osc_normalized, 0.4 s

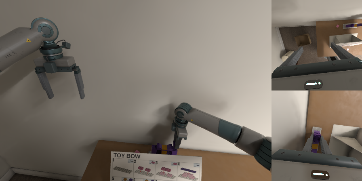R 643 -239 903, 0 -2 -100, -100 7 0, 30. L 598 313 1279, 0 0 -100, 0 -100 0, 128. Base. Camera 147 2 1569, 86 1 -50, 2 -100 0

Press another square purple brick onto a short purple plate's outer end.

[0.000, 0.002, -0.094, 0.000, 0.000, 0.000, 0.99, 0.000, 0.000, 0.000, 0.000, 0.000, 0.000, -1.00, 0.000, 0.000, 0.000]
